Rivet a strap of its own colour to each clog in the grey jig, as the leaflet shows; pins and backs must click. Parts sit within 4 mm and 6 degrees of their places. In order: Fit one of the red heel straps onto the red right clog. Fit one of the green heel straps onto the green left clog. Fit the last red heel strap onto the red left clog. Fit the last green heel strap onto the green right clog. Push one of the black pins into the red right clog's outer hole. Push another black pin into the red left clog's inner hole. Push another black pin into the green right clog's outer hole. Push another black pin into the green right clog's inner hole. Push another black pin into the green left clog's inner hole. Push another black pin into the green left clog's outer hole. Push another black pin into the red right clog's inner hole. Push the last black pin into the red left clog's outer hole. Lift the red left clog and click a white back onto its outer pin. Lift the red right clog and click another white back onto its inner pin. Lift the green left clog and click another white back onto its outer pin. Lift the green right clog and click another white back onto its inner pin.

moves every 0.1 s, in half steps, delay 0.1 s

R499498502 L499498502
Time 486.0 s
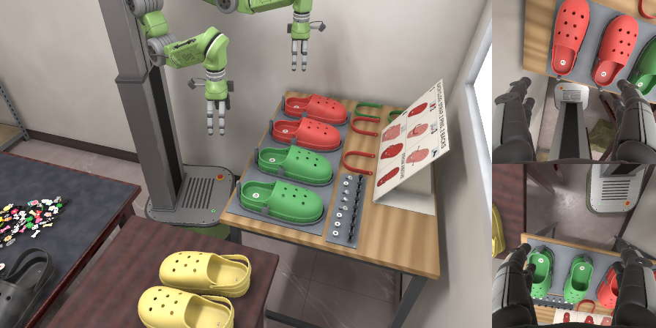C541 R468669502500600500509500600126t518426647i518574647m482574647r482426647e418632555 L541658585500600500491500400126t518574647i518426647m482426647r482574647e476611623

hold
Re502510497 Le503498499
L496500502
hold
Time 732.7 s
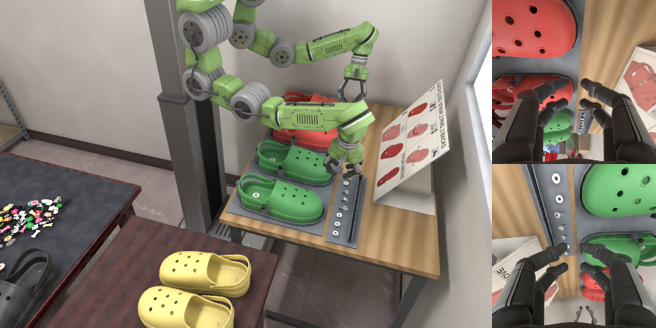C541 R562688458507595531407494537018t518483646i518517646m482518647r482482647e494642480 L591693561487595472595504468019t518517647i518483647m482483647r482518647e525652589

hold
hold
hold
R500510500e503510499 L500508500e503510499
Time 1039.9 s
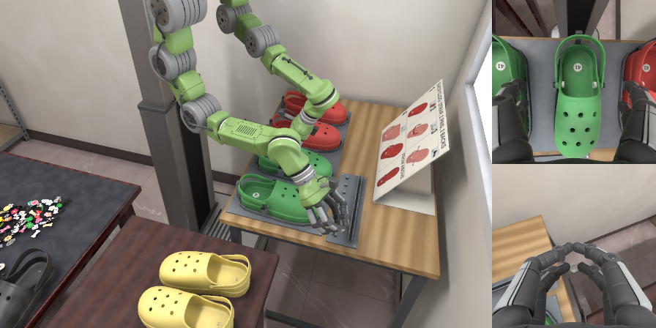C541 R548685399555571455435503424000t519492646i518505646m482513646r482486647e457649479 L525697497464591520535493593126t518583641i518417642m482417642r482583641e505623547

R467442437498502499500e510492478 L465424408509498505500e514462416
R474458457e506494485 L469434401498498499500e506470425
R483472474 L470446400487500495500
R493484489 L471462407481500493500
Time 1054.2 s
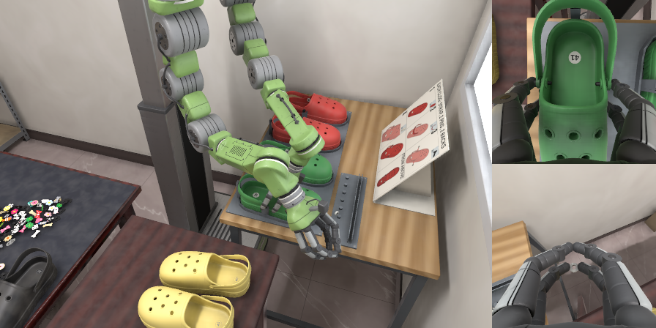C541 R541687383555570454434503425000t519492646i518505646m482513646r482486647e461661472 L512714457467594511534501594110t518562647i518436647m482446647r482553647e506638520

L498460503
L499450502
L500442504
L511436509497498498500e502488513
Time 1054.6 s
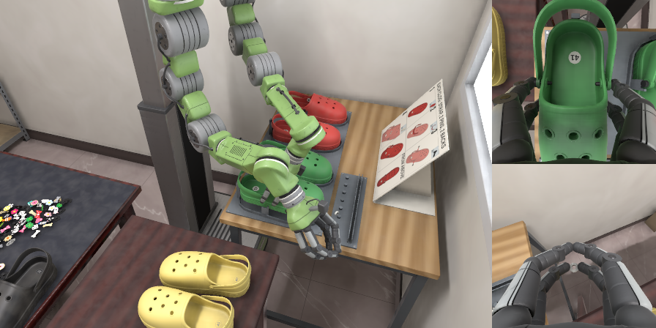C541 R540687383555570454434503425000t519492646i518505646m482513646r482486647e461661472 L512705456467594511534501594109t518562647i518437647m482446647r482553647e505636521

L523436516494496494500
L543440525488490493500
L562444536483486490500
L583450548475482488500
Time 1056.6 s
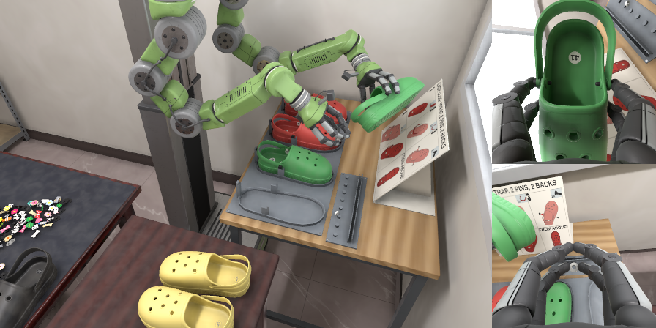C541 R560660467576562482467513406000t519492646i518505646m482513646r482486647e445658487 L601657503530539413485592536110t518562647i518436647m482446647r482553647e509655573

R527470629521478468500 L503498502498498499500i499580479
R532476616519480467500 Li499580479
R539482601518484469500 L496498500i499580479
R546490573514488476500 Li499580479
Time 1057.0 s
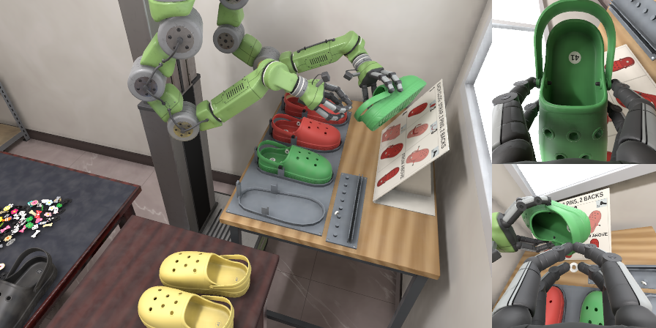C541 R567654493590544500485531406000t519492646i518505646m482513646r482486647e442660485 L602657504532537413485593534110t518562647i518436647m482446647r482553647e510655573

R553498549509490484500 Li499580479
R558508524505494491500 Li499580479
R559512506 Li499580479
R555512497 Li499580479
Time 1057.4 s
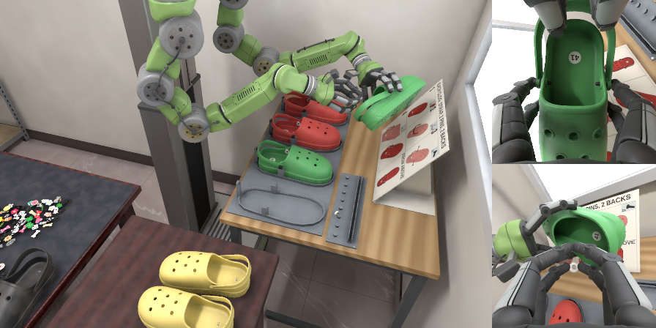C541 R579654502593535507493537407000t519492646i518505646m482513646r482486647e449662486 L602657504532537413485593534110t518562647i518436647m482446647r482553647e509655574

R545510498 Li499580479
R531506499 Li499580479
R517504498 Li499580479
R508500498 Li499580479m499575470
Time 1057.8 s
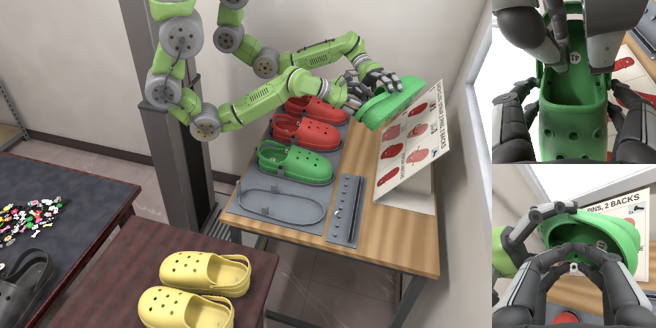C541 R588656502593535508494537408000t519492646i518505646m482513646r482486647e457662487 L602657503532537413485593534110t518562647i518436647m482446647r482553647e509655574

R501500498 Li499580479m499575470
Li499580479m499575470
Li499580479m499575470r499428472
Li499580479
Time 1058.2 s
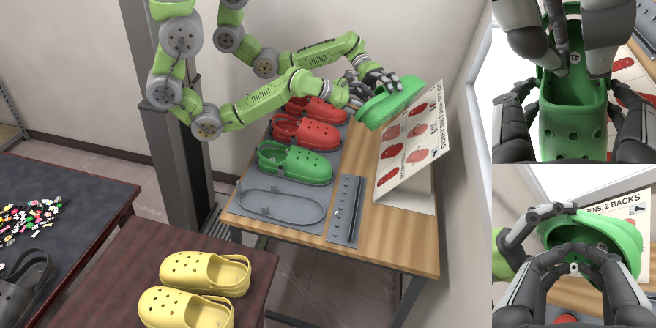C541 R589657501593535508494537408000t519492646i518505646m482513646r482486647e458662487 L602657503532537413485593534110t518562647i518436647m482446647r482553647e509655574

Li499580479
Li499580479
Li499580479
R497498498 Li499580479
Li499580479
Li499580479
Li499580479
Li499580479
Li499580479
Li499580479
Li499580479
Li499580479
Li499580479
Li499580479r499428471
Li499580479m499575469r499428471
Li499580479m499575469r499428471
Li499580479m499575469r499428471
Li499580479m499575469r499428471
Li499580479m499575469r499428471
Li499580479m499575469r499428471
Li499580479m499575469r499428471
Li499580479m499575469r499428471
Li499580479m499575469r499428471
Li499580479m499575469r499428471
Li499580479m499575469r499428471
Li499580479m499575469r499428471
Li499580479m499575469r499428471
Li499580479m499575469r499428471
Li499580479m499575469r499428471
Li499579479m499575469r499428471
R497500501 Li499579479m499575469r499428471
R504502500 Li499579479m499575469r499428471
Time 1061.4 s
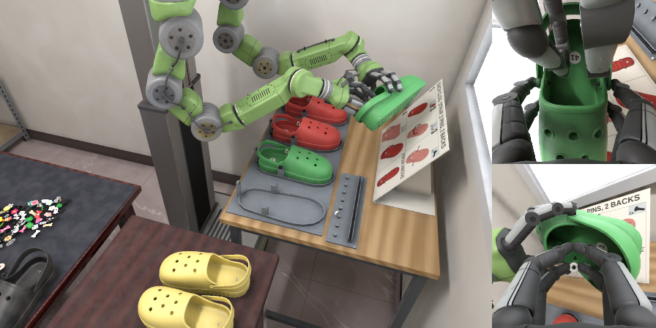C541 R589657501593535508494537408000t519492646i518505646m482513646r482486647e458662487 L602657503532537413485593534110t518562647i518436647m482446647r482553647e509655574

R512502500 Li499579479m499575469r499428471
R519502499 Li499579479m499575469r499428471
R523504500 Li499579479m499575469r499428471
R523504500 Li499579479m499575469r499428471
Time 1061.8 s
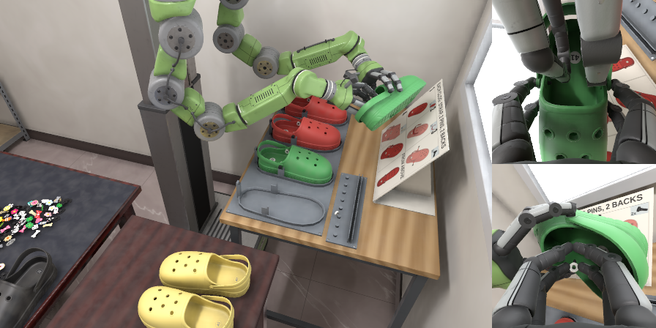C541 R592658501593535508494537407000t519492646i518505646m482513646r482486647e461662487 L602657504532537413485593534110t518562647i518436647m482446647r482553647e509655574

R519504499 Li499579479m499575469r499428471
R512502500499498497500 Li499579479m499575469r499428471
R507502500 Li499579479m499575469r499428471
R504502500 Li499579479m499575469r499428471
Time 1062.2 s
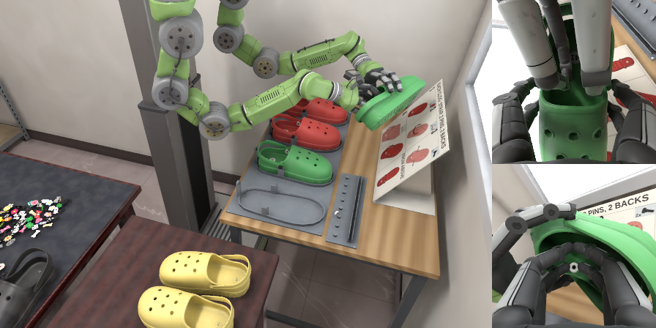C541 R596659501594534508495537407000t519492646i518505646m482513646r482486647e465662488 L602657504532537413485593534110t518562647i518436647m482446647r482553647e509655574

R502504501 Li499579479m499575469r499428471
R498506503 Li499579479m499575469r499428471
R496504502 Li499579479m499575469r499428471
R496504502 Li499579479m499575469r499428471
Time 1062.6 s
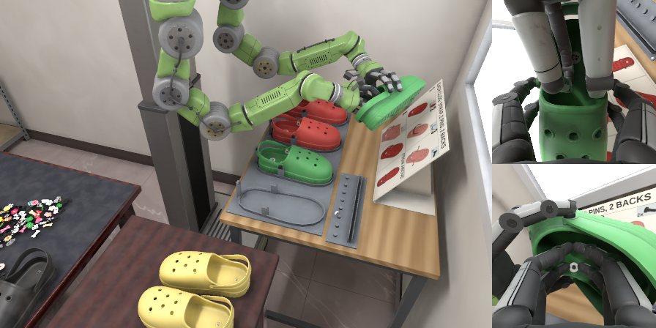C541 R597660501594534508495537407000t519492646i518505646m482513646r482486647e465662488 L602657504532537413485593534110t518562647i518436647m482446647r482553647e509655574

Li499579479m499575469r499428471
Li499579479m499575469r499428471
Li499579479m499575469r499428471
Li499579479m499575469r499428471
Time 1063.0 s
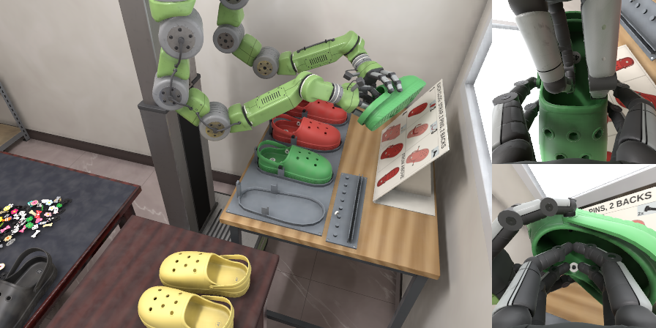C541 R597660502594534508495537407000t519492646i518505646m482513646r482486647e465662488 L602657504532537413485593534110t518562647i518436647m482446647r482553647e509655574

Li499579479m499575469r499428471
Li499579479m499575469r499428471
Li499579479m499575469r499428471
Li499579479m499575469r499427471
Li499579479m499575469r499427471
Rt500502500i500498499m500495499r500505498 Li499579479m499575469r499427471
Rt500498500i500503500m500498499r500502499 Lt500445493i499579480m499575470r499427472
Rt500493501i500509501m500503500r500498500 Li499579480m499575470r499427472
Rt500490501i500511501m500504500r500497500 Li499579480m499575470r499427472
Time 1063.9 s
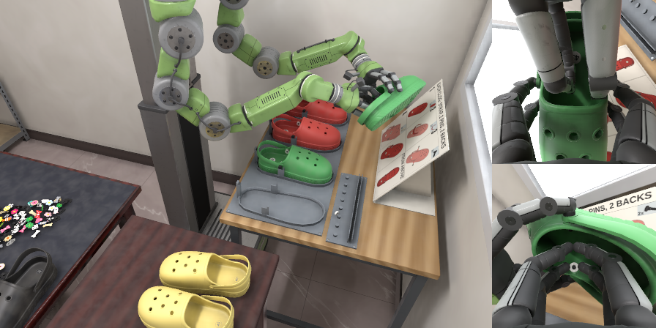C541 R597660502594534508495537407000t519492646i518507646m482514647r482486647e465662488 L602657504532537413485593534110t518562647i518436647m482446647r482553647e509655574

Ri500510501m500504500r500496500 Li499579480m499575470r499427472
Rt500496500m500503500 Li499579480m499575470r499427472
Ri500507501r500495501 Li499579480m499575470r499427472
Ri500507501r500494501 Li499579480m499575470r499427472
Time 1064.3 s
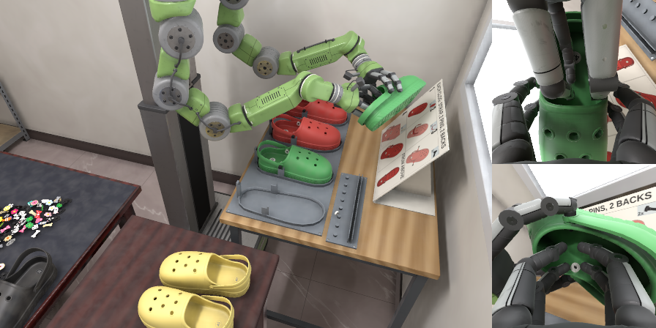C541 R597660502594534508495537407015t519483647i518513646m482518647r482485646e465662488 L602657504532537413485593534110t518562647i518436647m482446647r482553647e509655574

Ri500508501 Li499579480m499575470r499427472
Ri500508501r500493501 Li499579480m499575470r499427472
Ri500509501m500499500 Li499579480m499575470r499427472
Ri500509502r500493502 Li499579480m499575470r499427472
R499500497i500510502 Li499579480m499575470r499427472
R502496497r500493502 Li499579480m499575470r499427472
R503492495i500510503r500493502 Li499579480m499575470r499427472
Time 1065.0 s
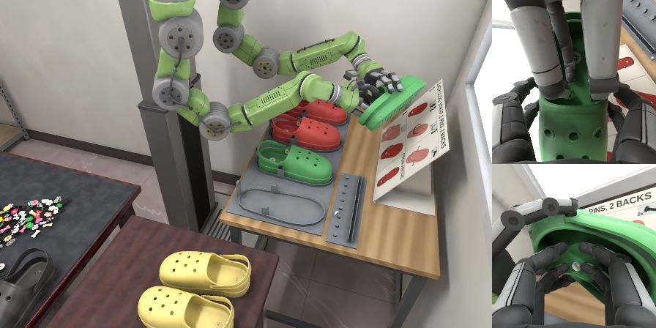C541 R597660502594534508495537407016t519483647i518515645m482518647r482484646e465662488 L602657503532537413485593534110t518562647i518436647m482446647r482553647e509655573

R503488495i500511503 Li499579480m499575470r499428472
R501488494 Li499579480m499575470r499428472
Ri500511502 Li499579480m499575470r499428472
Li499579480m499575470r499428472
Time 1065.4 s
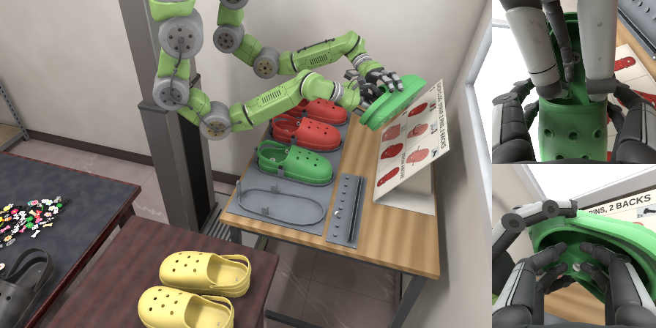C541 R597659501594534508495537407018t519483647i518516646m482517647r482481647e466662488 L602657503532537413485593534110t518562647i518436647m482446647r482553647e509655573

R502494497t500502500i500506502m500498500r500498501 Li499579480m499575470r499428472
Rt500505500i500498501m500495500r500505500 Li499579480m499575470r499428472
Rt500505500i500496500 Li499579480m499575470r499428472
Rt500505500i500495500m500495500r500506499 Li499579480m499575470r499428472
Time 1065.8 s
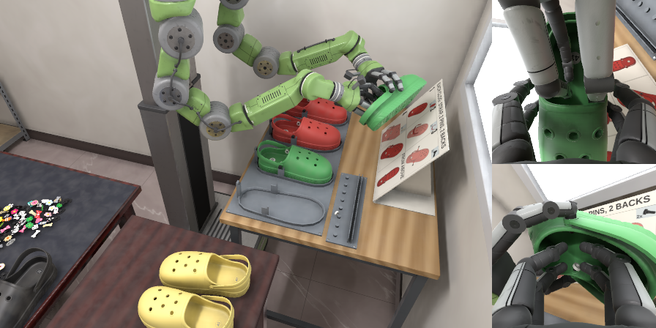C541 R597659501594534508495537407016t519484647i518516647m482516647r482481647e466662488 L602657503533537413485593534110t518562647i518436647m482446647r482553647e509655573

Rt500505500i500495500m500495500r500506500 L496500502i499579480m499575470r499428472
Rt500505500i500496500m500495500r500506500 Li499579480m499575470r499428472
Rt500505500i500495500m500495500r500505500 Li499579480m499575470r499428472
Rt500505500i500495500m500495500r500506500 Li499579480m499575470r499428472
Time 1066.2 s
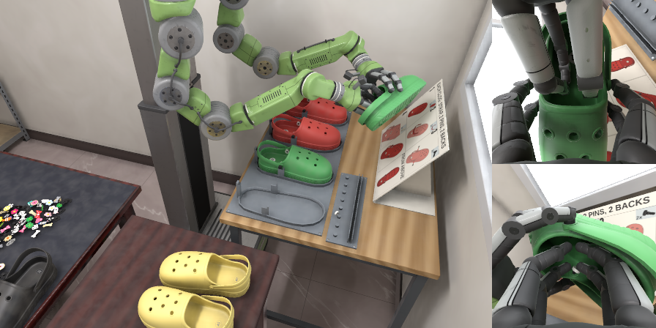C541 R598658501594534508495537407003t519491647i518510647m482510647r482488647e466662488 L602657504532537413485593534110t518562647i518436647m482446647r482553647e509655574

Rt500502500i500498500m500497500 Li499579480m499575470r499428472
R497502501t500505498i500494497m500494497r500507497 Li499579480m499575470r499428472
R496506502t500505498i500493497m500494497r500507497 Li499579480m499575470r499428472
R495508504t500505498m500493497 L498494499i499579480m499575470r499428472
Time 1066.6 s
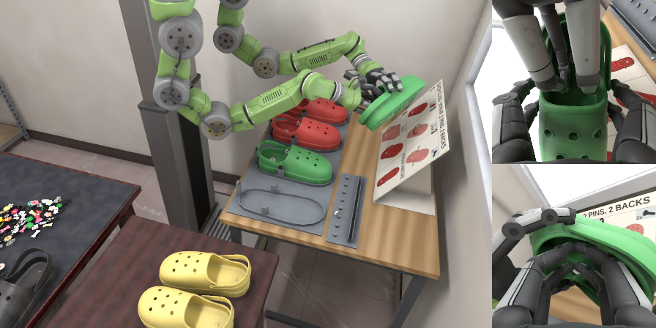C541 R598658501594534508495537407000t519494647i518507647m482507647r482493647e466662488 L602657504532537413485593534110t518562647i518436647m482446647r482553647e509655574

R495508504i500494498m500495498 L499490497i499579480m499575470r499428472
R495510504m500496499r500503499 L499486495i499579480m499575470r499428472
R494514506t500504498m500496498 L499482495i499578480m499575470r499427472
R494518506m500496498r500502498 L500480496t501444493i499578480m499575470r499427472
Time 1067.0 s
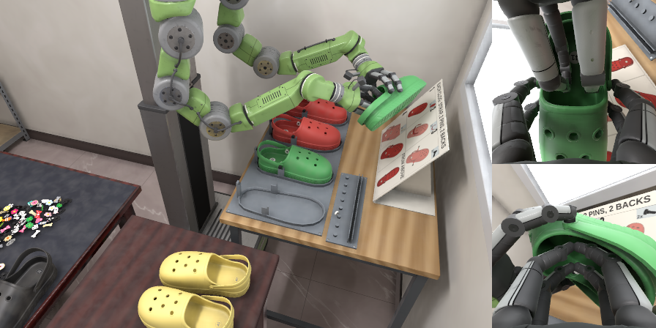C541 R598659501594533508495537407000t519495647i518507647m482506646r482495646e466662488 L602657504532538413485593535110t518563647i518437647m482446647r482553647e510655573

R493520505501500503500i500495498 L501476494i499578480m499574470r499427472
R493524505t500503498 L501474494t501443493i499577480m499574470r499427472
R493526505m500496498 L502472492t500442493i499575481m499572471r499427473
R493528505m500495498 L502472492t500442494i500577478m500570471
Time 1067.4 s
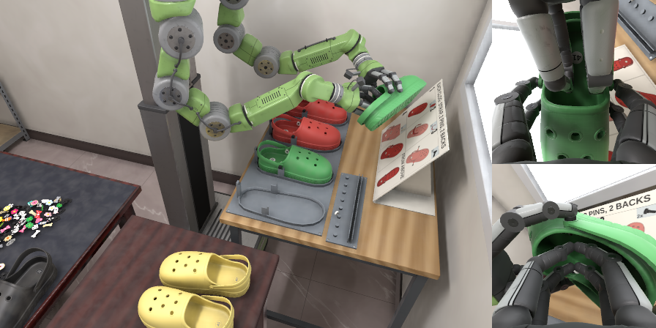C541 R597659501594533508495537407000t519494647i518507647m482508646r482493646e465662488 L602656503531539413485592536110t519566646i518440648m482449647r482556646e510655573

R492530507m500494498 L502470492
R490532506 L502466492i500575477
R490534506m500493497r500507498 L502466492
R490536506 L502464492t500437496m500565471
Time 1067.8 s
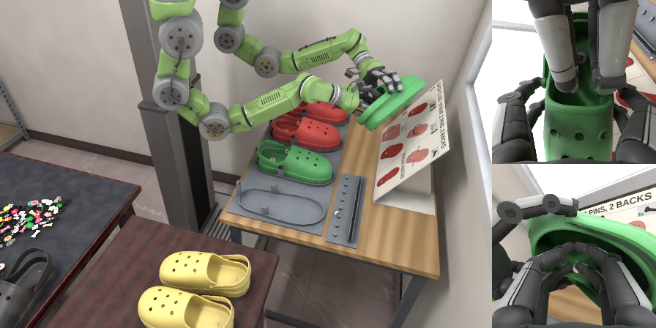C541 R597660501594532508495538407000t519494646i518507647m482509647r482491646e464663488 L602656503531539413484592536110t518571644i518445649m482455648r482561645e511654573

R490536506 L502462492t500436497r500420476
R490536506m500491497
Ri500496498r500510497 L502466492t500434498
hold
